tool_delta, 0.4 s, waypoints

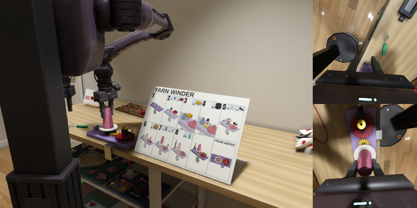R -243 359 1063, 0 100 1, -58 0 -82, 41. L -451 350 1103, 1 100 0, 27 -1 96, 38. Base. Camera 482, 0 28 96, 100 2 0

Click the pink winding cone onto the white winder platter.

R500499496500500500491 L500502500500500500500 B500500500
